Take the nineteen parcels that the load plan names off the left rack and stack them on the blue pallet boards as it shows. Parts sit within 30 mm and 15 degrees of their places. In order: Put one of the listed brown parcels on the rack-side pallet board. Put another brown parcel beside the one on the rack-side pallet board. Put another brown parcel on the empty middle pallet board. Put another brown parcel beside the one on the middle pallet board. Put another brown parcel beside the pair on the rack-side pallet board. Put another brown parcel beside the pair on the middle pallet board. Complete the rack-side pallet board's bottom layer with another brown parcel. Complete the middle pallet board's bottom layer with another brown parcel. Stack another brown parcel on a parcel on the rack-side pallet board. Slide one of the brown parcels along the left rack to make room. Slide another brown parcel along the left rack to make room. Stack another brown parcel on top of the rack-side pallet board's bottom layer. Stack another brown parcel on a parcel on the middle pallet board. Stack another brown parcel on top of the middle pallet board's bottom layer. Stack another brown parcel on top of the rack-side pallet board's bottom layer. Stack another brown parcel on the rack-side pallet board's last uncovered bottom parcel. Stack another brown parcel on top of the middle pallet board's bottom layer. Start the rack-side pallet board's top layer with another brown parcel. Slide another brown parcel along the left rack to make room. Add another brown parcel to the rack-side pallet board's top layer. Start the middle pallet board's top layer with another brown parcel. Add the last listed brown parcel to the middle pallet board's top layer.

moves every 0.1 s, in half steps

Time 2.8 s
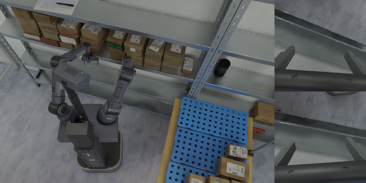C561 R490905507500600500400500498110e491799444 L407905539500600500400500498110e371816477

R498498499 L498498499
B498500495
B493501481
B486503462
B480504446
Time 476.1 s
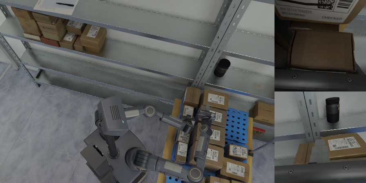C561 R639861423525520595596504474000e594841295 L615923426519567572404500526086e531867410

hold
hold
hold
hold
L496496502
hold
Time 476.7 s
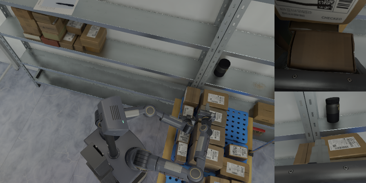C561 R639861423525520595596504474000e594841295 L615923426519567572404500526100e531867410

hold
hold
L493490488
L489480473
L485468458
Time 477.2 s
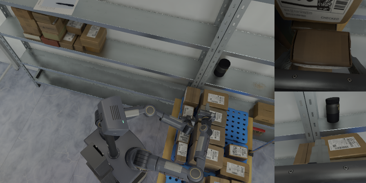C561 R639861423525520595596504474000e594841295 L614920423519567572404500526100e531866410

L485460448
L484456443
L482456442e502482479
L480456445e501480481
L476454450e500478486
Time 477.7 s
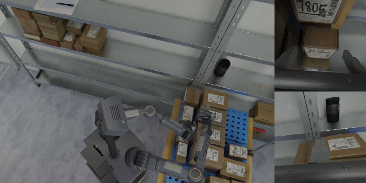C561 R639861423525520595596504474000e594841295 L610911410520567571404500526100e531860406

L464448468
L449440487
L435432506
L431432516e473432557
L439442519e471428543
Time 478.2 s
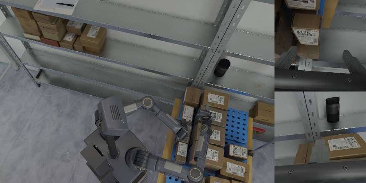C561 R639861423525520595596504474000e595841295 L596894407520567572404500527100e527847416

L452456513e475440526
L473476508e485466511
L488490504
hold
hold
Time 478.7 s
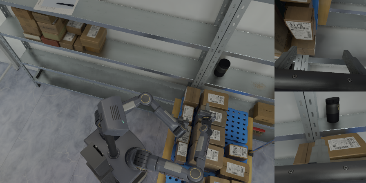C561 R639861423525520595596504474000e594841295 L592890409519567572404500526100e524839420

R479494510 L484490520501504498460e486476517
R461488522500502500500 L467480545502508497460e466454542
R437482539501504498500 L445468574506512495460e444448575
R422480551501506498500 L433462590507514493500
R416478556501506498500 L427458600507516493460
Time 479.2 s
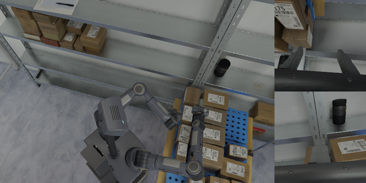C561 R626857432528519594596503471000e591829301 L581883425529563572406502535066e513828434

R417478554501506498500 L427458600507516493460
R416478552500506500500 L427458600508518491460e386456585
R416478552500506500500 L428458598508518491460e379460574
R416476552501506498500 L424456601507516493460e366460561
R415478553501506498500 L424456601509516494464e355460546
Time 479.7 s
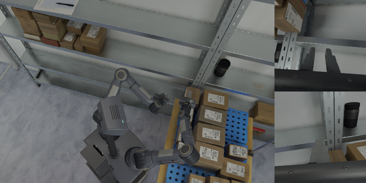C561 R605852445533518593594503466000e581808319 L563873450544555571413506550020e482816454

R416478552501506498500 L427458600508516491500e349462530
R415478553501506498500 L428458598508516491500e344462512
R415478553501506498500 L427456600508516491500e343464492
R415480553500506500500 L426458597508518491500e351466470
R418480553502506501500 L428458598508518491500e363466452
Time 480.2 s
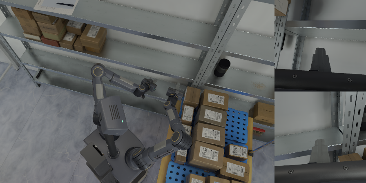C561 R584847459538517591592503461000e570799336 L544862476559546566423508563000e443806455

R415478553503504499500 L425456599508518491500e378468438
R416480552501504498500 L426458597507516493500e403474433
R420478549501506498500 L428458594507516493500e424480438
R433482541 L441466579507514493500
R451486529 L456474557506510495500
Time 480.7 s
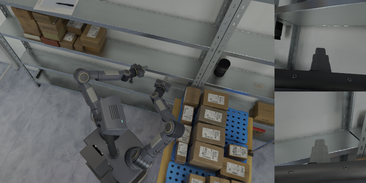C561 R565843472542516589590502457000e561798352 L527853499570538560433508574000e419800440

R477494513500502500500 L478486529
R492496502 L493492507
hold
L499498497500500500500
hold
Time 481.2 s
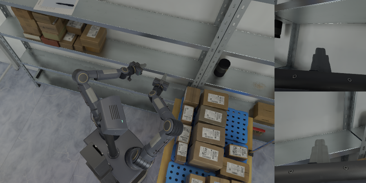C561 R563842473543516589590502456000e560798354 L526852502571537559434508575000e417800438

hold
hold
hold
R502498494 L501498496
R505498493 L503498492
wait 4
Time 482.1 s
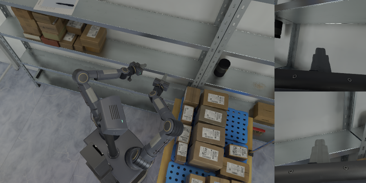C561 R563842473543516589590502456000e560798354 L526852501571537559434508575000e417800438

B499504502
B497511505
B494520508
L494500501 B492528511
B490535514
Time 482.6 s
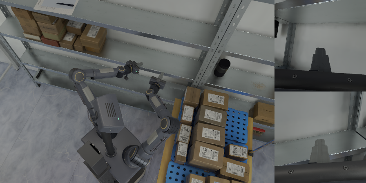C561 R554842478541516590591503458000e553798359 L517851506570537561432507573000e409800441

B488542517
B485547520
B483554523
B482558524
B481564526
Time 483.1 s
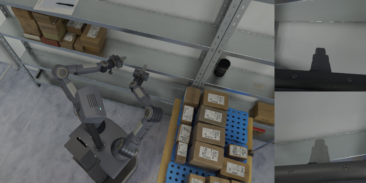C561 R521842496534516593594503465000e529798377 L482851521565537566427507568000e379800448

B480566528
B479568529
B478570530
B477572530
B477572530
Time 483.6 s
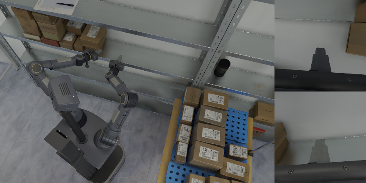C561 R472842517524516596597502475000e492798399 L430852537558537572420508560000e336800454

B477572530
B478571530
B479567528
B481562526
R506500495502500501500 B482559525
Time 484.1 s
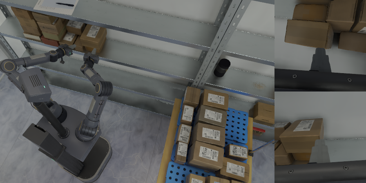C561 R421842532514516598599502485000e454798417 L377852548551537578415508552000e292800456

R503498495 B484554523
B485548520
B487543518
B489537515
B492529512
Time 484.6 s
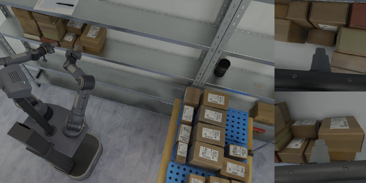C561 R386842540508516599600503492000e427798427 L341852553545537581411508546000e263800455

B494520509
B496512506
hold
hold
hold
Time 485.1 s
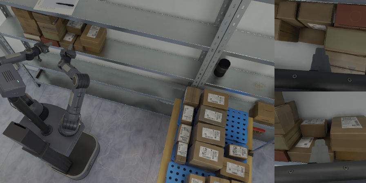C561 R378842541506516599600503494000e420798429 L333852553543537582410508544000e256800454

hold
hold
hold
hold
R502498497 L502498497499498497500
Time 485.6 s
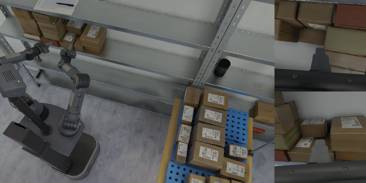C561 R378842541506516599600503494000e420798430 L332852553543537582410508544000e256800454

R508498496 L509496501496494488500
R515498493500498500500 L517496504493488475500
R524498490500496500500 L528494509487480459500
R532498485500494500500 L535492512481472446500
R533498484500492500500 L540490515479468439500e485568579
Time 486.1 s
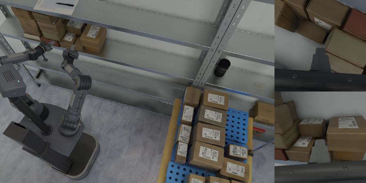C561 R383842539503516599600503497000e423798426 L338851556541533585413541526000e252808463

R535498485500492500500 L540492515479468439500e493570580
R533498487500494500500 L540492515480470440500e506568579
R533498487502494501500 L539492514480470440500e518562573
R532498485502494501500 L539492514479468439500e527558570
R533498487500494500500 L539494514480468440500e535554565
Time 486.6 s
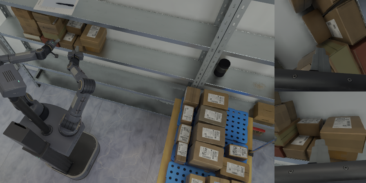C561 R391842536497515599600503503000e430797420 L348849561533530590444583493000e254824482

R533496487500494500500 L540494513480468440500e542550563
R532498485500494500500 L538494516480470440500e545548558
R529500486500494500500 L537494528483474447500e551544552
R524498490 L536496546485478458500e553540546
R515496493500498500500 L536498575491486474500e558536542
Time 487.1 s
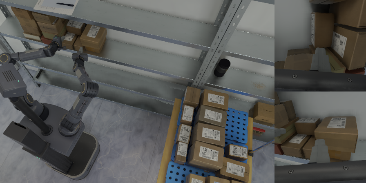C561 R398842534492516598600503507000e435798414 L358848570525532592490595470000e266836496

L531498599e560530536
L530500612e562530533
L531500618e569530530
L532498616e580526528
L531498614e590528525
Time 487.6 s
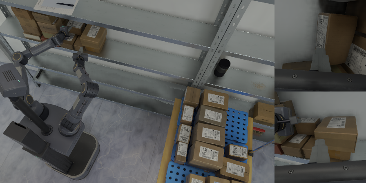C561 R398842534492516598600503507000e435798413 L367849600524532592492595469000e284843505

L529498607
L524500599
L518498573
L512500547
L503496521
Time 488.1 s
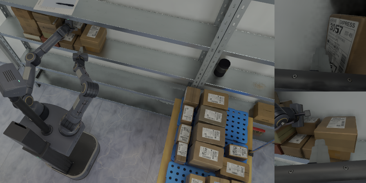C561 R398842534492516598600503507000e435797413 L372850619525532591492595469000e306848507

L498496506
hold
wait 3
L498496496
R498500499 L497496498
L497496498
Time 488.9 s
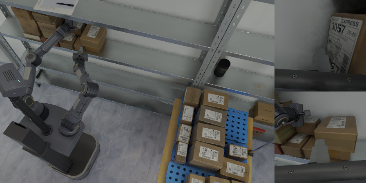C561 R398842534492516598600503508000e435798413 L372850620525531592492595470000e307848507

hold
hold
hold
L499500497
L499504497
L499510497
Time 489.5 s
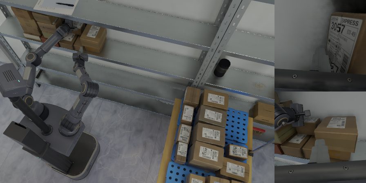C561 R398842534492516598600503508000e435798414 L372850620525531592492595470000e307848507

L498512496
L498512496
L499510497
L499498497
hold
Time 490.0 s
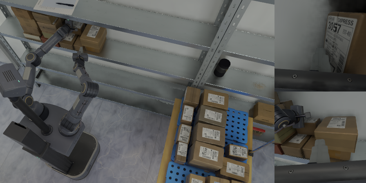C561 R398842534492516598600503508000e435798414 L372852620525531592492595470000e307849507

hold
hold
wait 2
L498502496
L498506492
L498508472
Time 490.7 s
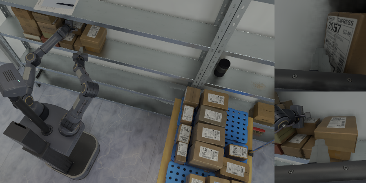C561 R398842534492516598600503508000e435798414 L372852619525531592492595471000e306849508

L497508447
L496506434
L495506436
L495506436
L495506436e462494496
